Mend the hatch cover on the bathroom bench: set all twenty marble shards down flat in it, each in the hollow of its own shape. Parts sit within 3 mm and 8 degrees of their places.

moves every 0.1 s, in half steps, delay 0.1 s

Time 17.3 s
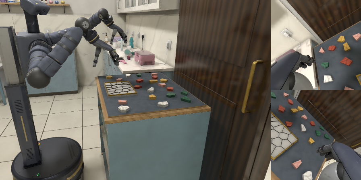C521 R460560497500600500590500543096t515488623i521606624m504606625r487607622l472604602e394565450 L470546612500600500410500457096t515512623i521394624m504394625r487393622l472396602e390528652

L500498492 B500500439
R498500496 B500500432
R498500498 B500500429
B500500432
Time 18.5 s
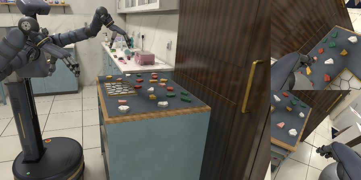C521 R422559449500600500600500504096t515488623i521606624m504606625r487607622l472604602e343566432 L477545551500600500400500496096t515512623i521394624m504394625r487393622l472396602e420528619

R506506492 B547498441
L504504492 B552497435
B553497433
R496498502 B548497439
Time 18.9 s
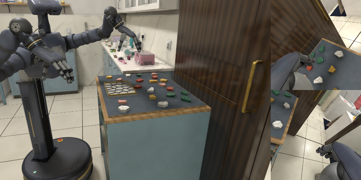C521 R420560432500600500599500486096t515488623i521606624m504606625r487607622l472604602e339566431 L493546522500600500401500514096t515512623i521394624m504394625r487393622l472396602e445528602

B540498451
R496498502 B528499465
L496496504 B514499483
R498496506 L496496508
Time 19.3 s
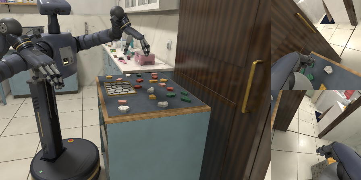C521 R417561420500600501596500472096t515488623i521606624m504606625r487607622l472604602e335566430 L501546499500600501404499528096t515512623i521394624m504394625r487393622l472396602e467528581

L493494510
hold
hold
hold
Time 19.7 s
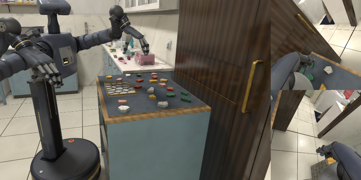C521 R416560421500600500596500473096t515488623i521606624m504606625r487607622l472604602e335566430 L500545501500600500404500527096t515512623i521394624m504394625r487393622l472396602e467528582

hold
hold
hold
Lm500503500
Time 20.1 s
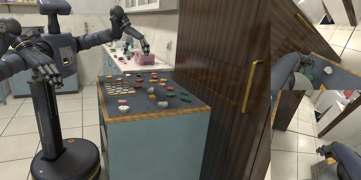C521 R416560421500600500596500473096t515488623i521606624m504606625r487607622l472604602e335566430 L500546501500600500404500527096t515512623i521394624m504394625r487393622l472396602e467528582

Li498500500m500520498r500513502l500503502
Li496500500m500547483r500540494l502524507
Li495500500m502556459r502562468l506556494
Lm502541454r503552450l507562465
